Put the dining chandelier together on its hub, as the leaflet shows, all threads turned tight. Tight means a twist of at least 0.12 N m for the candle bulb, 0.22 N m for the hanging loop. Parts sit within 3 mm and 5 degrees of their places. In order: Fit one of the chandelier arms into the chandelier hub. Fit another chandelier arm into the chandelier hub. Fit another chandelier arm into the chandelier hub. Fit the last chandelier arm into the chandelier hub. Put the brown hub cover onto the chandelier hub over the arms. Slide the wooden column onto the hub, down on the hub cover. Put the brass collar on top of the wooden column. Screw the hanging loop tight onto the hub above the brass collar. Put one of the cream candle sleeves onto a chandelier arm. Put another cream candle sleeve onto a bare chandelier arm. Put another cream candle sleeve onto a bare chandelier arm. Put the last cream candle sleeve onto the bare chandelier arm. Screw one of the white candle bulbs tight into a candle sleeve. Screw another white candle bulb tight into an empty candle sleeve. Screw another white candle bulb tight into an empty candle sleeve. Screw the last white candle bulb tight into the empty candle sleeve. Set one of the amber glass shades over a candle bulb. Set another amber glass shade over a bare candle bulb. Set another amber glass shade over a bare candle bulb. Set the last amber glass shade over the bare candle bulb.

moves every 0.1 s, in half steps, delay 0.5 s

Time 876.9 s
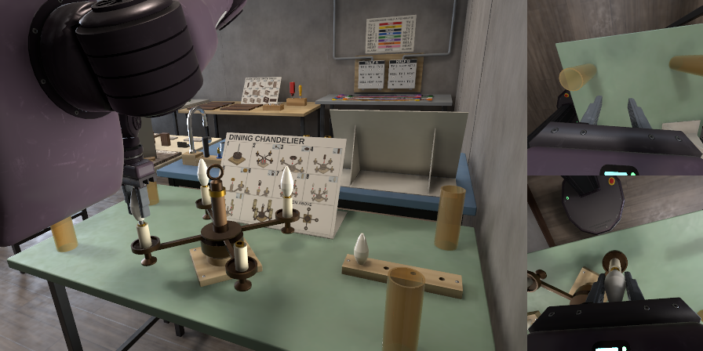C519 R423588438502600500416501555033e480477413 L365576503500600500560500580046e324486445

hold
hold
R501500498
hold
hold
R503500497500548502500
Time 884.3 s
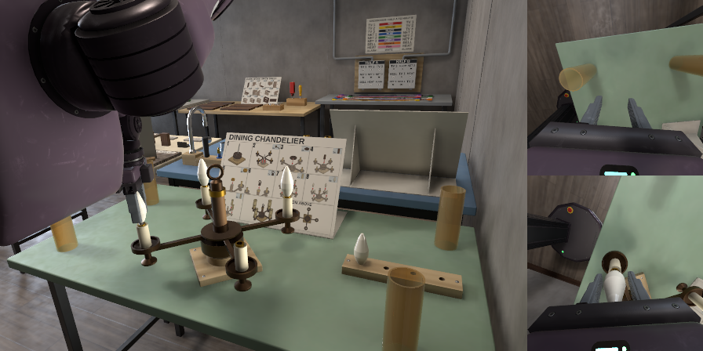C519 R423589438502600500493500600045e477474412 L365576503500600500560500580046e324486445

R501498498502546500500
R501498498502588501500
R501498498502608501500
R501500498504612499500
R501500498504614499500
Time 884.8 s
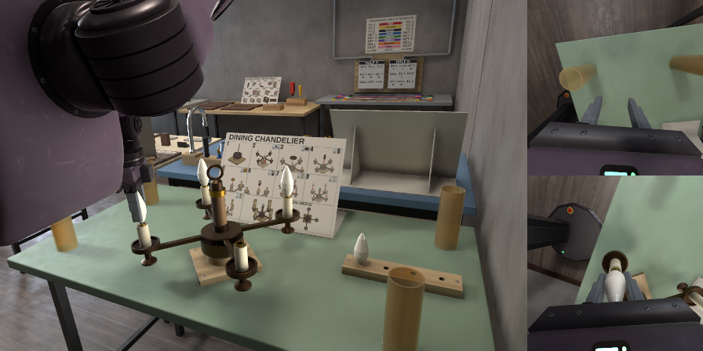C519 R423589438502600500494500600033e477474413 L365576503500600500560500580046e324486445

R501500498504614499500
R501500498504612501500
R501500498504612501500e511532503
R504500499502612500500e499516502
R504500499502612500500e494506501
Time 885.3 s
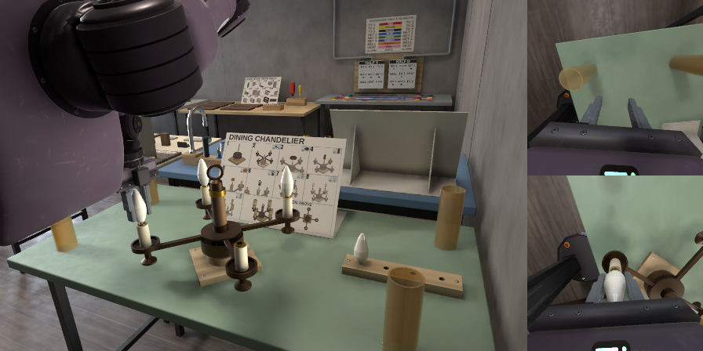C519 R423589438502600500572498569033e483483415 L365576503500600500560500580046e324486445

R503500497504612499500e496500501
R503500497504612499500e494504501
R503500497502614500500e496500501
R504500499502614500500e494504501
R504500499502612500500e496500501
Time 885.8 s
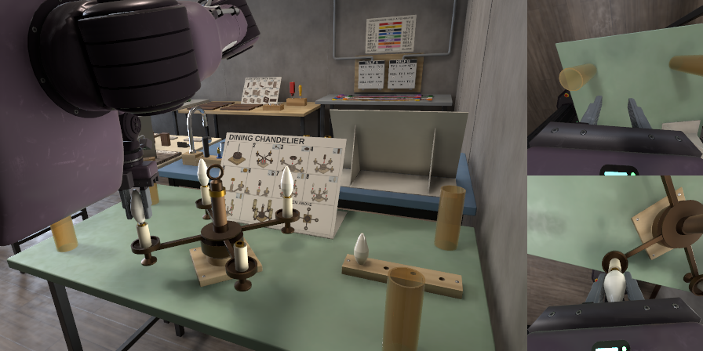C519 R423589438502600500595498470033e485490415 L365576503500600500560500580046e324487445

R505500497502612500500e496502501
R505500497502612500500e498500500
R503500497502612500500e496504501
R503500497502612500500e496502501
R503500497502612500500
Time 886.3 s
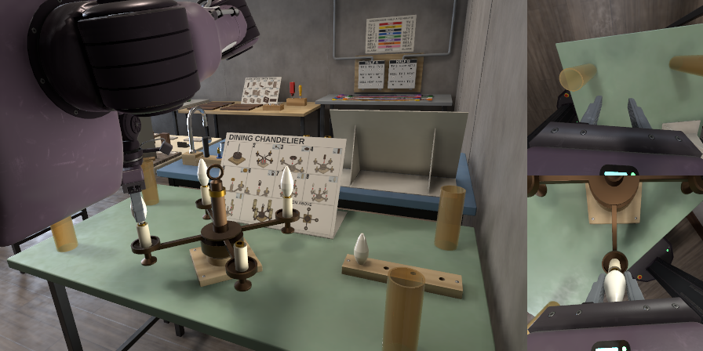C519 R423589438502600500520499402033e485490415 L365576503500600500560500580046e324486445

R503500497502614500500e494506501
R503500497502606500500
R503500497502564500500e496504501
R503500497500522500500
hold
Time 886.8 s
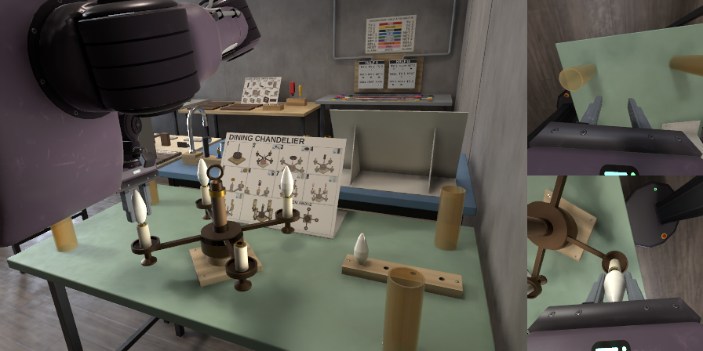C519 R423589438502600500425501434033e487492415 L365576503500600500560500580046e324486445

R503500495500500498500
hold
hold
R503500497500498500512
hold
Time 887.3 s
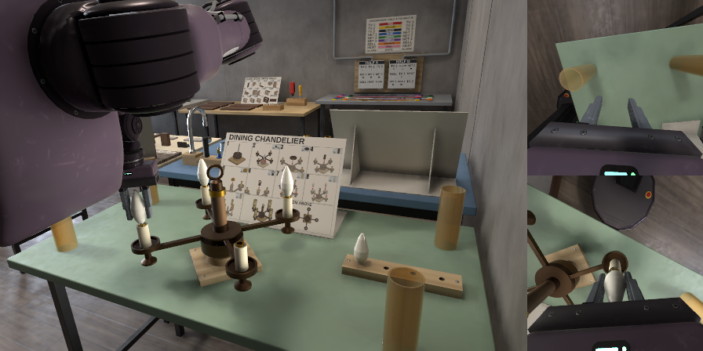C519 R423589438501600500400501490033e487492415 L365576503500600500560500580046e324486445

hold
hold
hold
R499498496
R499498496500492500500
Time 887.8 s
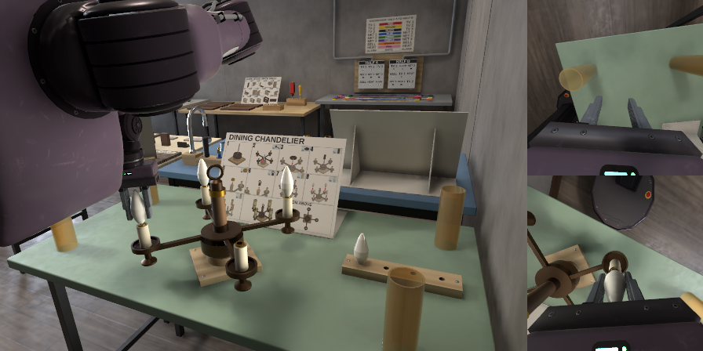C519 R423589438501600500401501490033e487492415 L365576503500600500560500580046e324486445

R499498496500452500500
R501498496500410500500
R501498498498390500500e481468498
R501498498498386499500
R500498498498386500500
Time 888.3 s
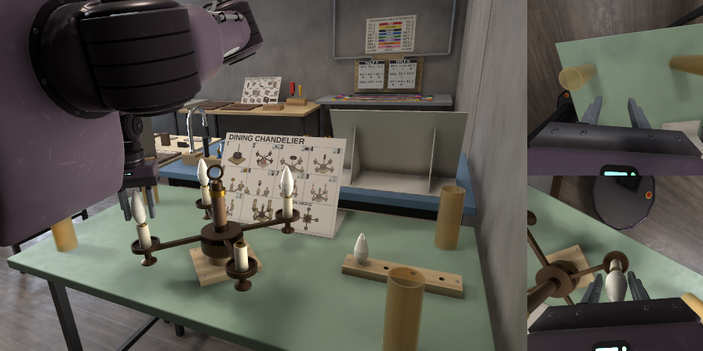C519 R423589438502600500401502488045e486492415 L365576503500600500560500580046e324487445

R500498498498388500500e478464495
R503498497498388500500
R501498498498386500500
R501498498498386500500
R501498498500386500500e481482497
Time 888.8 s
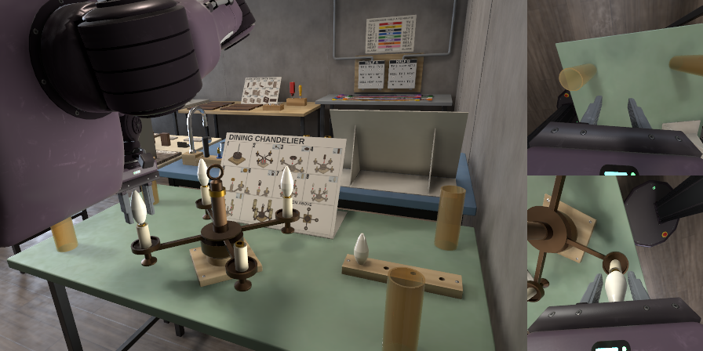C519 R423589438502600500464500407045e483484415 L365576503500600500560500580046e324487445

R501498498500388500500e492496500
R501500498498388499500e496502501
R501500498498386499500e496502501
R501498498498386500500e500504502
R501498496498386500500e502504501
